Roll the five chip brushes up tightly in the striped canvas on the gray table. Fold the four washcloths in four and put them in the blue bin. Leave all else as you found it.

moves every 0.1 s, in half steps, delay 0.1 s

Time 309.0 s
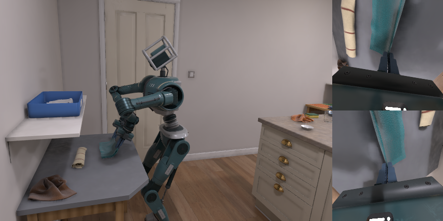C514 R411656647453587484417451473004e399579715 L427654600453587484582550527004e450569544

R524520510502500501500 L525520508
R523520508e503518488 L523518508
R523520508e502516490 L525520506e510536498
R522520509e505518493 L525520508e513544495
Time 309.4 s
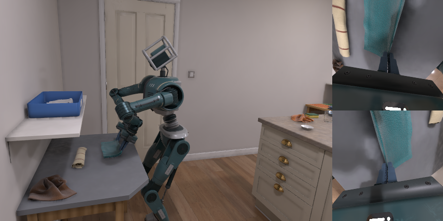C514 R417661649453587484418450473004e400584714 L432659602453587483582550527004e449575546

R518514508e503514497 L517514505
R509508504 L507506503
R502502501
hold
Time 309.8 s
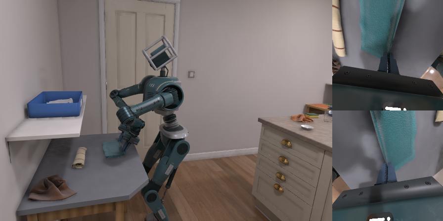C514 R420663650453587484418450473004e401587713 L435661603453587484583549527004e451581546

hold
hold
hold
R498498499
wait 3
R502498501501500498510 L503500499503500499510
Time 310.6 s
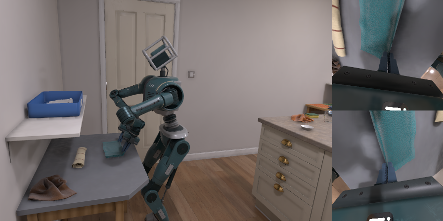C514 R419663650453587484418450473004e401586713 L435661603453587483583549527004e451581546

R504498502502500496514 L504498500503500497514
R506498502502500496500 L504498502502500496500
R506498502500500496506 L505498504502500496506
R506498502501500494500 L506496502503500493500
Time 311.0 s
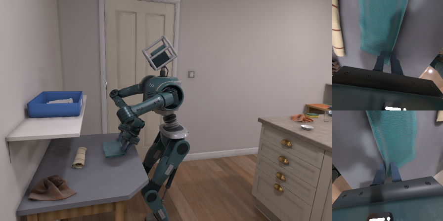C514 R420663651455588485417452472018e400586713 L436661603455588485583548528018e451581545

R507496503503500493506 L507494503502500490507
R508494501504500491500 L507496503502500490500
R508494501502500490500 L509496504504500491500
R509490504504500486500 L510490502505500489500
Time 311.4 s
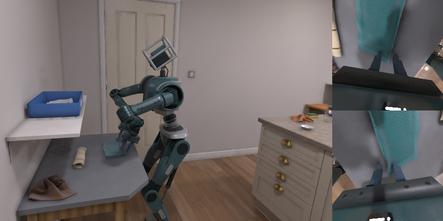C514 R421662651459590487414457471030e400585714 L437660604460591486586542529031e451579544

R511486505507500483500 L510486502504500484500
R512484503507500483500 L512484503505500483500
R512482503505502483505 L507482503506502481504
R508480497501512483500 L488482502505512483500
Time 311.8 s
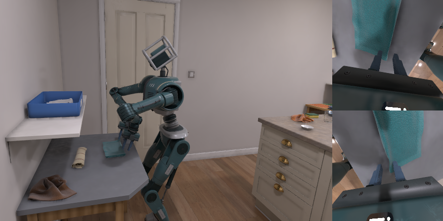C514 R423659652468594490410467470030e399581715 L439658604468594489589534530031e452576542

R505482493499522482507 L466482499506524485505
R502482490498526484500 L454482496506530485500
R501482487498528484510 L452482495507532483503e501450492
R501482487498528484500e496488498 L454482496507532483500
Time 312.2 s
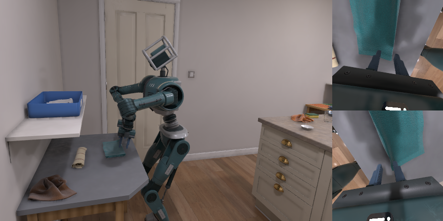C514 R425655651481598493404480483030e399579717 L434654604481598497596520518037e454568539

R501482487498528484508e498490499 L456482496508530486500
R503490484496530490500e499498497 L462490503507530490500
R503502484496530494500e501514492 L470502509503530493500
R502504481495528496500 L471504512502530494500
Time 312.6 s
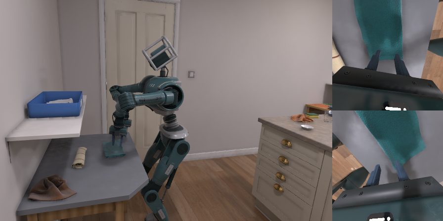C514 R425652648490599495401490505041e399578717 L425650604491599506600509497040e453561539

R502506481495528496500 L474504511502530494503
R500506480495530496503 L474506511502530494500
R500504480494530498500 L474506511502530494500
R502504479493530497500 L474506511502530494500
